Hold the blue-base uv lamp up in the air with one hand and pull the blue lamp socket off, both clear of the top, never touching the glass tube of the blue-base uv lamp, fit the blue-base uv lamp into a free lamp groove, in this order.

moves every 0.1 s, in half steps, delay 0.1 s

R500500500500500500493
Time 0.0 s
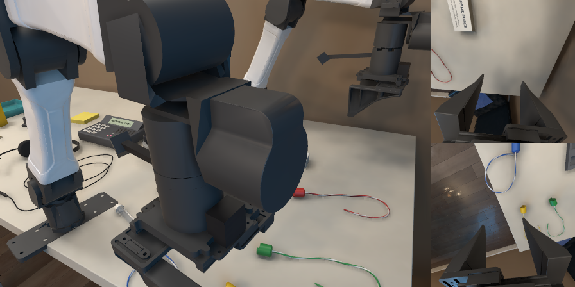C526 R486569313499600502566499575075 L583568424499600500566501575075

R492506517495502495500
R477516545486504488493
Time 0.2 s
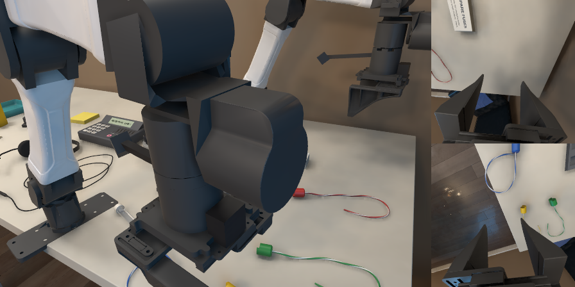C526 R486570313500600501566499575068 L583568424499600500566501575075

R463524573480506482500
R459524588477508479492
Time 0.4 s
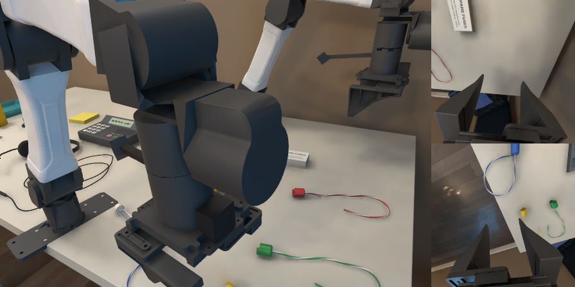C526 R484572319504600496567500574061 L583568424499600500566501575075

R457526590477508479500
R451530591479508478493
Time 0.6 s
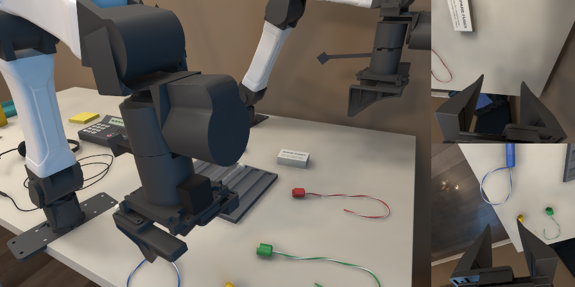C526 R480574327511599489569501573053 L583568424499600500566501575075

R449532593479508478500
R451534593479508478496
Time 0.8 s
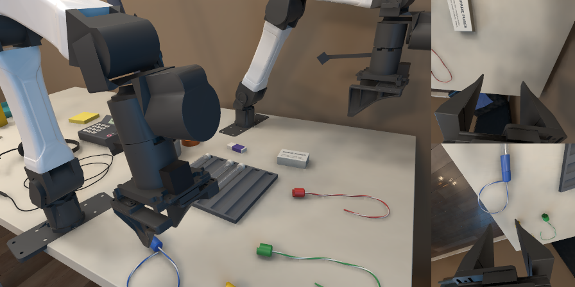C526 R476576335517597483570500571046 L583568424499600500566501575075

R455538590479508478500
R456544586479508480500
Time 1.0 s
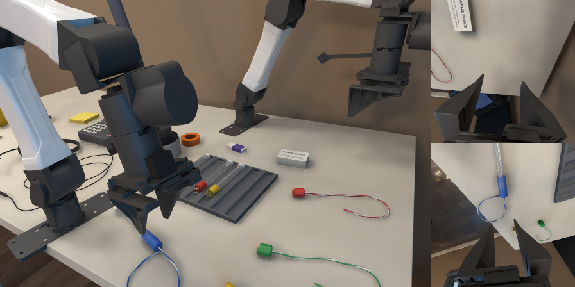C526 R473579343523595477572500569042 L583568424499600500566501575075

R464538565484506486500
R478524535491504491500
